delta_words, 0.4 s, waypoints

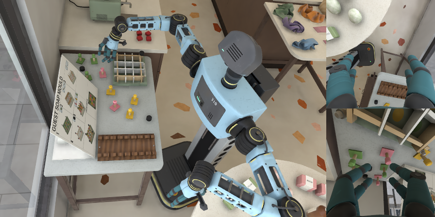R -168 1056 1056, -38 89 -24, 50 -1 -86, 39, tips 19 -28 131, 19 27 131, -19 27 131, -19 -27 131. L 249 981 288, 0 100 0, -93 0 -37, 112, tips 19 66 131, 19 -66 131, -19 -66 131, -19 66 131. Base. Camera 2031, 13 81 57, 99 -16 0

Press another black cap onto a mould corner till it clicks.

R left 103 down 29 near 3 tipnear 1 cw 13 tipleft 3 close 1t500500500i500500500m500500500r500500500 L right 0 tipaway 0 B500500500
